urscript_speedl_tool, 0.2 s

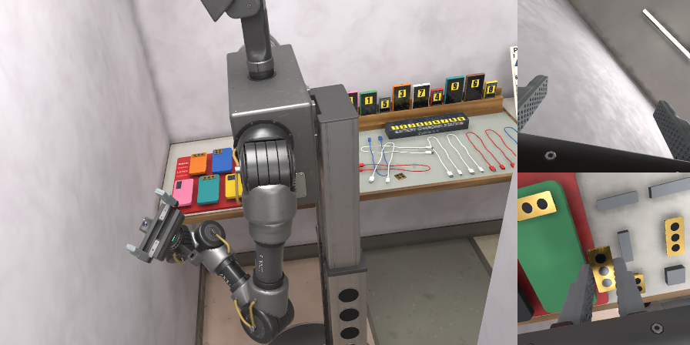R 25 1059 1505, 0 100 0, 100 0 5, 21. L -299 601 733, -2 -83 -55, 47 -50 73, 110. Base. Camera 1972, -7 57 82, 99 13 0

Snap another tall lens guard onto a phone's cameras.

speedl(in_tool([0.023, -0.204, -0.035, 0.00, 0.00, 0.00]), a=5) # right
rq_move(228) # right
speedl(in_tool([0.000, 0.000, 0.000, 0.00, 0.00, 0.00]), a=5) # left
rq_move(0) # left
set_base([0.000, 0.000, 0.00])
